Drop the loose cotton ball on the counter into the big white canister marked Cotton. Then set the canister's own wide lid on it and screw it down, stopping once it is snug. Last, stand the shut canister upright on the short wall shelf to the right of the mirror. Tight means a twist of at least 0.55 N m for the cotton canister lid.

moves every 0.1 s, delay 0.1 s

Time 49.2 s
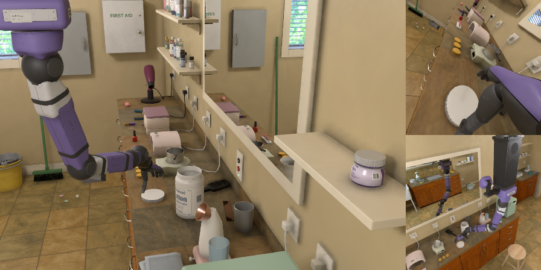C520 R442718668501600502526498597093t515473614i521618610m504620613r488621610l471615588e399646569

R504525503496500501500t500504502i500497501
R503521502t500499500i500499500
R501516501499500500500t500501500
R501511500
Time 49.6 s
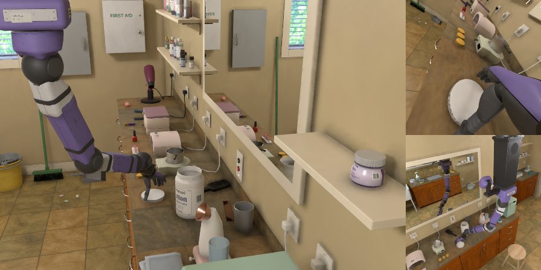C520 R443728668500600498526502597093t515475615i521617611m504619614r488619611l471615588e403643575

R501506501t500501500
R499504499
hold
hold
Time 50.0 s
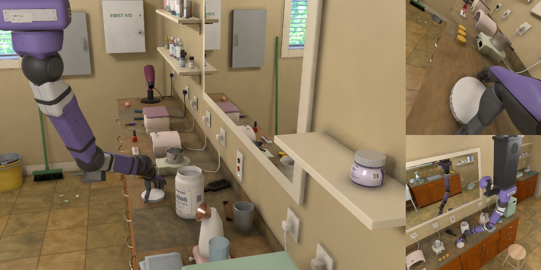C520 R443729669500600498526502597093t515476615i521617610m504619614r488619611l471615588e403643576

Rt500503501i500497502m500496502r500496503l500497503
Rt500510505i500489508m500488508r500488508l500489509
Rt500512506i500489508m500488508r500488508l500489509
Ri500490505m500489505r500493504l501490507
Ri500494503m500494502r500494502
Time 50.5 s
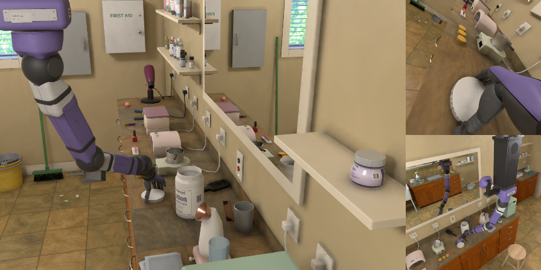C520 R443729669500600498526502597093t515486620i521607618m504608622r488609618l471604597e403643576

Rt500502500i500495502m500498500r500493501l500496503
Rt501516503i499487504m500493501
Rt502536503i499478504m500488501
Rt503542502i499477504m500487501r500494501
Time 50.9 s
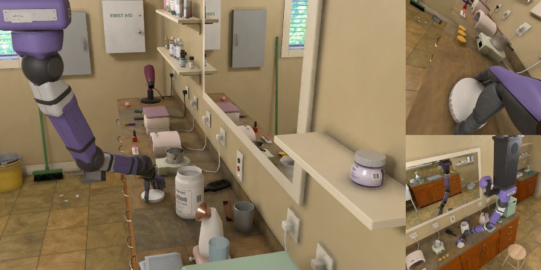C520 R443729669500600498526502597093t515487621i521603619m504605622r488602620l471599600e403643576

Rt501535503i499475504m501483501l500499501
Rt499535501i499476505m501484502l501494503
R500501500t497530501i499479504m501486501
Rt496525501i499482504m501489501r500497501
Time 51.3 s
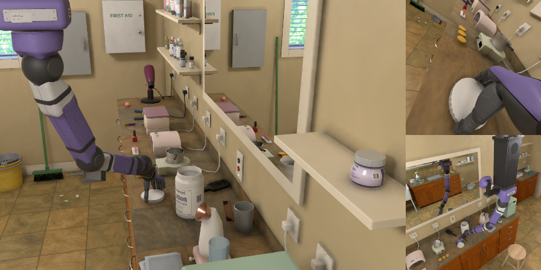C520 R443729669500600498526502597093t517488621i522603619m503603622r488601620l472595602e403643576

R500500500t496519501i499485503m501491501
R500498500t496515501i499487503m501492501r501498500
R500495500t497512501i499489503
R500493500t497510501i499490503m501492501
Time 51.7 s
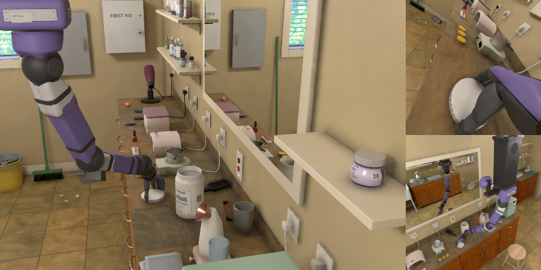C520 R443728669500600498526502597093t515488621i522603619m504604622r488601619l472593603e403643575

R500490500r500497501
R501487500t497510501m501493501r500496501
R501485500
R500486501r501497501
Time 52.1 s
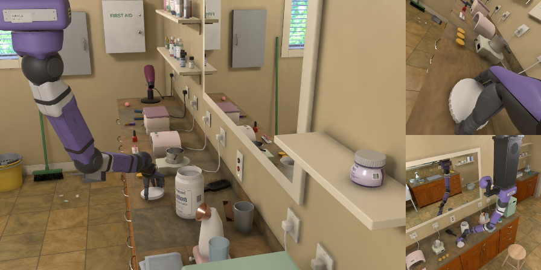C520 R443724669500600498526502597093t515487621i522603619m504604622r488601619l472593603e402644573

R499491500
hold
hold
hold
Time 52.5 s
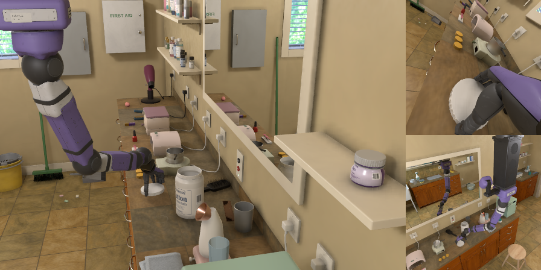C520 R443721669500600498526502597093t514487621i522603619m504604622r488601620l472593603e401645572

R505488500503502499500t499511501i498491503r500497501
R510475499506505497500
R515465495510509495500
R519458492513512494500t498512501m501492501
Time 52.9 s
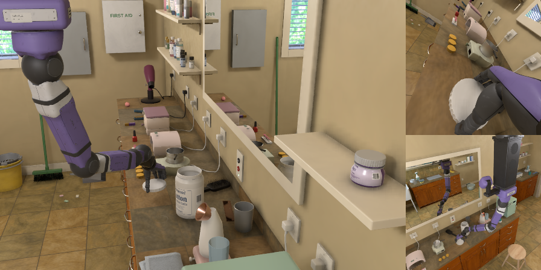C520 R447711668504600506533493594093t515487621i522603619m504604622r488601620l472593603e398646567

R522453488515513492500t498513501i498490503
R522450486517514492500
R519449481516514492500t498514501m501491501
R518449479515513492500i499489503r501496501
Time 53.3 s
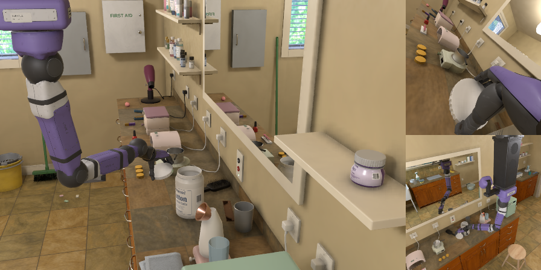C520 R456690663518595527549467581093t515488621i521603619m504604622r488601620l472593603e391649555

R515451479514511493500t498515501
R514454480513509495500
R514461485509504498500
R516470491504499501500i498489503
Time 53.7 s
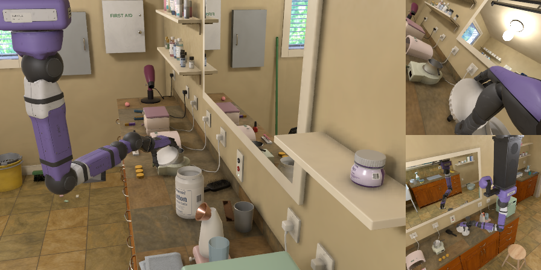C520 R463670655529587540555451567093t515488621i522603619m504604622r488601620l472593603e386650547

R519479494499495504500
R522488492494492506500
R525494484490492505500
R527497476487494504500
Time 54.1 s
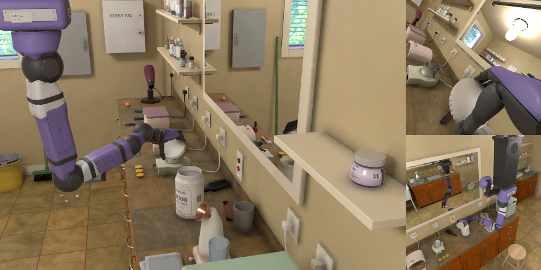C520 R472663650520591536551459576093t515488621i521603619m504604622r488601620l472593603e394649553

R526500471487495503500
R525501471488495503500
R522503475489495504500
R519501482492496505500
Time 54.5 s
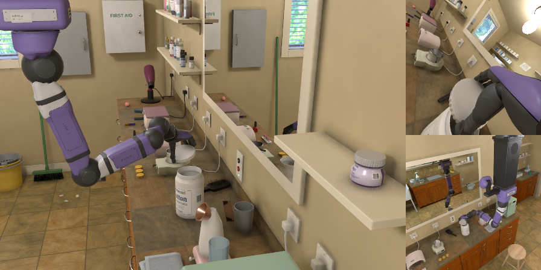C520 R482664638514597521547475585093t515488621i521603619m504604622r488601620l472593603e409646557

R513501488494497504500
R508501493496497503500
R504501497
Rt497515502i498490503m502491501r500495501
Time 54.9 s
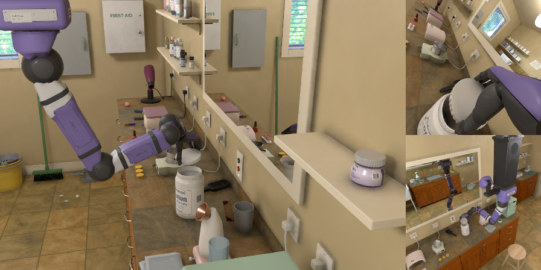C520 R486664634509598515545482588093t515488621i521603619m504604622r488601620l472593603e418643559

hold
R500499501
R500501500
R499507498
R499515496501500501500t497514501i499491502
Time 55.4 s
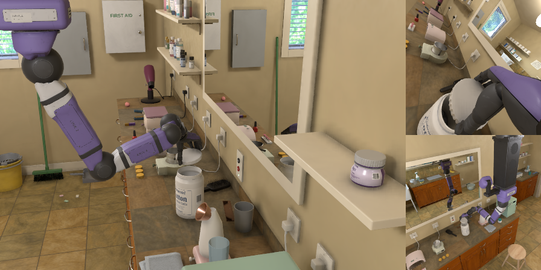C520 R486665634509598515545482588093t515487621i521603619m504604622r488601620l472593603e417643559

R499519495
R499519495502500501500
R499516496
R500511497
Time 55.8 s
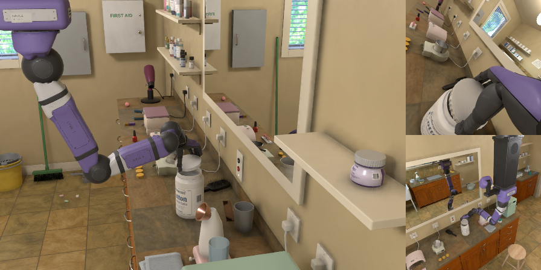C520 R486673632507598517545482587093t515488621i521603619m504604622r488601620l472593603e413645556

R500509499
R499510500
R500508501
R501504503
